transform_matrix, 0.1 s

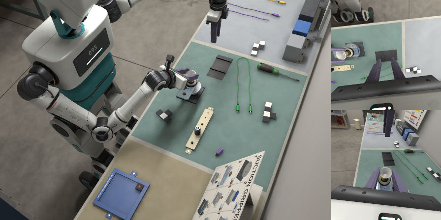R 458 222 130, 16 80 -58, 98 -20 0, 42. L 476 419 187, 1 0 -100, -10 100 0, 35. Base. Camera 906 -639 1243, -33 47 -82, 86 50 -6
right matrix: 0.110 0.981 0.162 0.458 0.567 -0.196 0.800 0.222 0.817 0.004 -0.577 0.130; gripper: 0.042
left matrix: -0.995 -0.099 0.005 0.476 -0.099 0.995 0.005 0.419 -0.006 0.004 -1.000 0.187; gripper: 0.035
base: 0.000 0.000 0.000

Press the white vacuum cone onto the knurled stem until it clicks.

right matrix: 0.112 0.980 0.162 0.459 0.573 -0.197 0.796 0.223 0.812 0.004 -0.584 0.117; gripper: 0.030
left matrix: -0.995 -0.099 0.005 0.477 -0.099 0.995 0.004 0.420 -0.005 0.004 -1.000 0.186
